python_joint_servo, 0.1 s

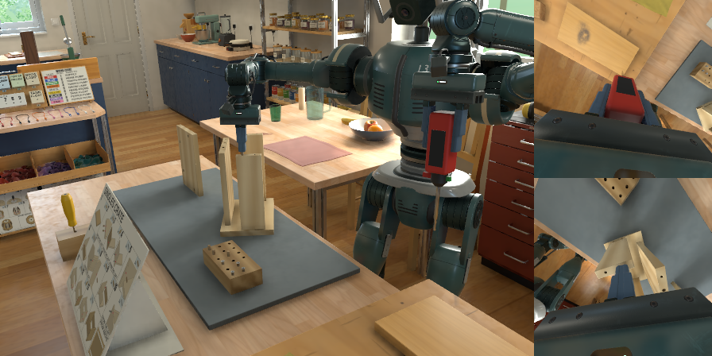R joints 86 83 -79 119 -87 97 2, 361 -372 298, 1 -1 -100, 57 -82 2, 0. L joints 123 46 -102 87 -75 99 38, 502 270 460, 14 4 -99, -4 -100 -4, 42. Torso joints 473. Base. Camera 1319 598 737, -69 -63 -37, -66 75 -5
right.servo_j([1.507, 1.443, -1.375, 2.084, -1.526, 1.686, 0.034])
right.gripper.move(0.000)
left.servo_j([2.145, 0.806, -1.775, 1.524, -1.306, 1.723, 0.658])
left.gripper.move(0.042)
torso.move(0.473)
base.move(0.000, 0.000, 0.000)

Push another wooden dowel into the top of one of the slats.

right.servo_j([1.514, 1.441, -1.365, 2.081, -1.509, 1.706, 0.034])
left.servo_j([2.150, 0.805, -1.773, 1.522, -1.303, 1.728, 0.659])
left.gripper.move(0.032)
